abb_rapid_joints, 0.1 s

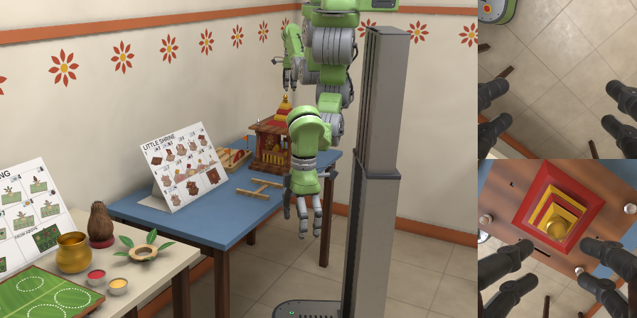R joints 82 20 53 45 105 165 108, 155 -707 401, 0 0 -100, 9 -100 0, 40, tips 18 -28 147, 18 28 147, -18 27 147, -18 -27 147. L joints 74 -24 75 63 62 -150 -85, 184 560 321, 0 1 -100, -29 96 1, 87, tips 19 51 147, 18 -52 147, -18 -51 146, -18 52 147. Torso joints 847. Base. Camera 286 1676 895, 4 -94 -34, -100 -5 0
T_ROB_R: MoveAbsJ [81.6,19.8,53.1,45.3,104.6,165.0,107.8], vmax, fine, tool0;
T_ROB_R: g_MoveTo 40.2;
T_ROB_R: Set_thumb [18.0,-28.2,147.1];
T_ROB_R: Set_index [18.4,28.0,146.9];
T_ROB_R: Set_middle [-18.4,26.8,146.6];
T_ROB_R: Set_ring [-18.4,-27.1,146.6];
T_ROB_L: MoveAbsJ [74.0,-24.4,74.9,63.3,61.8,-150.2,-85.1], vmax, fine, tool0;
T_ROB_L: g_MoveTo 86.8;
T_ROB_L: Set_thumb [18.8,51.2,146.9];
T_ROB_L: Set_index [18.4,-51.6,146.6];
T_ROB_L: Set_middle [-18.4,-51.4,146.3];
T_ROB_L: Set_ring [-18.4,52.0,146.7];
Set_torso [847.5];
Set_base [0.0,0.0,0.0];

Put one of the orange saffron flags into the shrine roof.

T_ROB_R: MoveAbsJ [81.6,20.0,52.9,45.3,104.6,165.0,107.9], vmax, fine, tool0;
T_ROB_R: g_MoveTo 40.0;
T_ROB_R: Set_thumb [18.8,-28.3,147.1];
T_ROB_R: Set_index [18.4,27.8,146.9];
T_ROB_R: Set_middle [-18.4,26.6,146.4];
T_ROB_R: Set_ring [-18.4,-27.2,146.5];
T_ROB_L: MoveAbsJ [70.5,-25.8,85.0,56.1,64.9,-154.0,-74.4], vmax, fine, tool0;
T_ROB_L: g_MoveTo 67.0;
T_ROB_L: Set_thumb [18.8,42.4,146.9];
T_ROB_L: Set_index [18.4,-39.6,146.5];
T_ROB_L: Set_middle [-18.4,-38.4,146.3];
T_ROB_L: Set_ring [-18.4,40.0,146.7];
Set_base [0.1,-0.2,0.0];
